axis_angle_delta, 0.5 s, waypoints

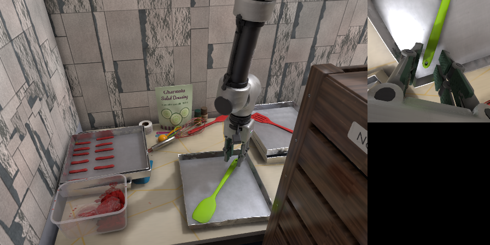R 698 206 45, 0 0 -100, 65 76 0, 32. Camera 86 465 624, 82 -12 -56, -15 -99 -2

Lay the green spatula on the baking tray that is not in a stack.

position: 0.0 0.0 10.5; rotation: 0.04 1.00 0.02 0.4; gripper: 7.0
